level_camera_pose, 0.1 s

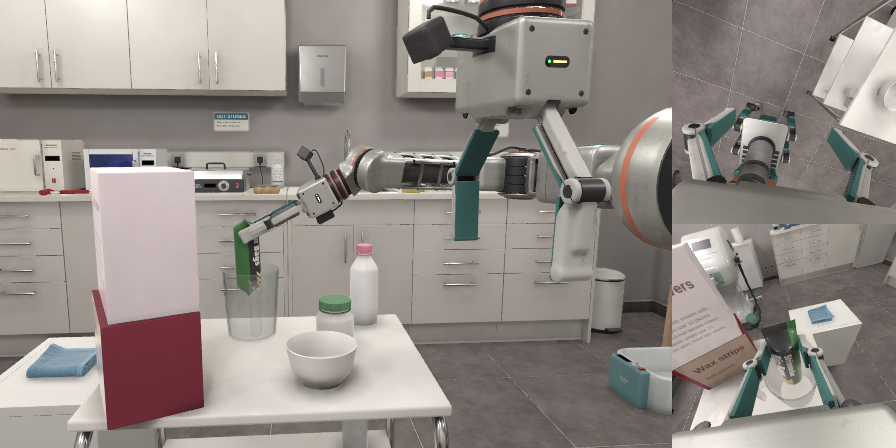R -168 162 980, -88 47 -5, -6 -1 100, 46. L 143 89 408, 0 100 0, -22 0 98, 144. Camera 376, 0 15 99, 100 0 0
R458541495412547495494499600046 L536522352500600500478500598144

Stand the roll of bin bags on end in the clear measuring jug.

R458553495412547495494499600040
